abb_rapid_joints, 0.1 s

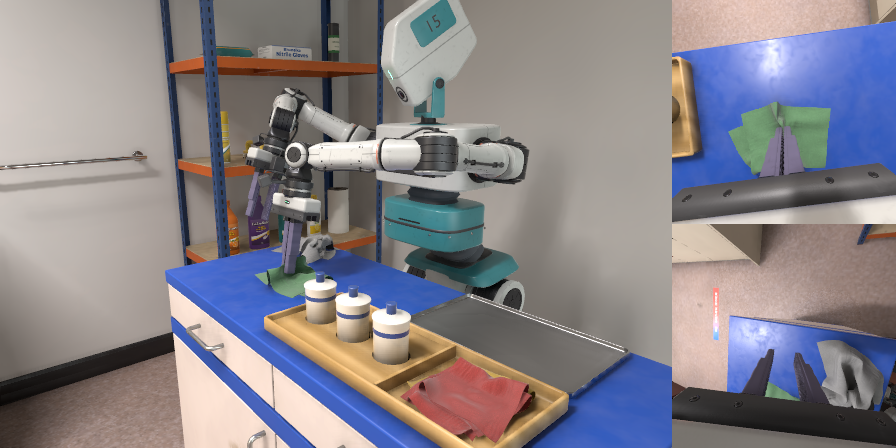R joints 132 45 -122 112 -81 70 -28, 497 -214 119, 34 -1 -94, -94 2 -34, 37. L joints 99 10 -96 76 -91 83 67, 548 14 37, 19 1 -98, 3 -100 -1, 2. Torso joints 219. Base. Camera 1114 934 404, -59 -77 -24, -79 61 -1
T_ROB_R: MoveAbsJ [132.2,44.9,-122.5,111.8,-81.2,69.9,-27.8], vmax, fine, tool0;
T_ROB_R: g_MoveTo 36.8;
T_ROB_L: MoveAbsJ [98.6,9.9,-96.4,75.6,-90.7,83.4,67.4], vmax, fine, tool0;
T_ROB_L: g_MoveTo 2.5;
Set_torso [218.7];
Set_base [0.0,0.0,0.0];

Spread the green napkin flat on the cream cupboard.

T_ROB_L: MoveAbsJ [100.1,9.8,-95.4,75.2,-89.6,85.0,66.9], vmax, fine, tool0;
T_ROB_L: g_MoveTo 0.5;
Set_base [0.1,0.0,0.0];
